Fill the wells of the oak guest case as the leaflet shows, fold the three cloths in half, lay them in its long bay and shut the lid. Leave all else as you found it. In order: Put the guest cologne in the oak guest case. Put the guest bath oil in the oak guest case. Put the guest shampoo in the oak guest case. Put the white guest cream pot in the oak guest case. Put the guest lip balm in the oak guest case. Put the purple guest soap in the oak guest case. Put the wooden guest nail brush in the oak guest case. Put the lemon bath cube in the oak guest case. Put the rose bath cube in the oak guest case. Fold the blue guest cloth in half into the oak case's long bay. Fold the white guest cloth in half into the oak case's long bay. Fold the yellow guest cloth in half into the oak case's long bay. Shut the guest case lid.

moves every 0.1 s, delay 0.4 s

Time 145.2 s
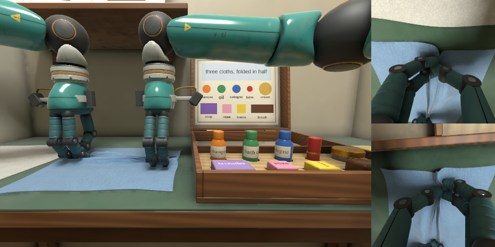C506 R489526325499600498496498400000t500506640i512521645m488520645e562475310 L446527327501600498504502600000t500504639i512500641m488505644e384464284 E500507

L499504499t500486492
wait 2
R500500500 L499501499
R500497500 L500497499
R500494500 L500495500
R500492500t500517488 L500493500t500486492
R500492500i500483494m500482493 L500492500
R500493500 L500493500
R500496500 L500495500i500509496
Rt500517488
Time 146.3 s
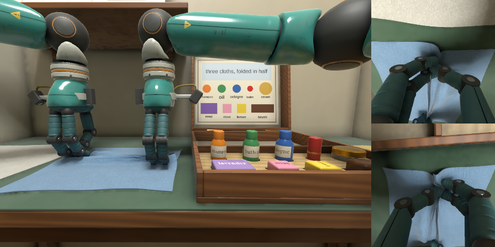C506 R489525325499600498496498400000t500506640i512520645m488519645e562474310 L446526326501600498504502600000t500503639i512500641m488507643e384463284 E500507

hold
R500500500 Lt500486492
Lt500487492m500513492
L500498500t500497498i500498500m500500498
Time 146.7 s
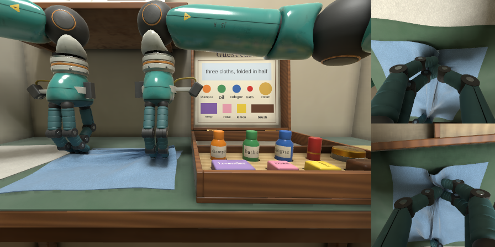C506 R489522325500600498496498400000t500506640i512519645m488519645e562473310 L446523326501600498504502600000t500502640i512500641m488507643e384462284 E500507

L500495500t500518504i500480504m500481503
L500494500t500532506i500472505m500459504
L500494500i500467504
Lt500525503i500477502
L500499500m500486500
Lt500505500
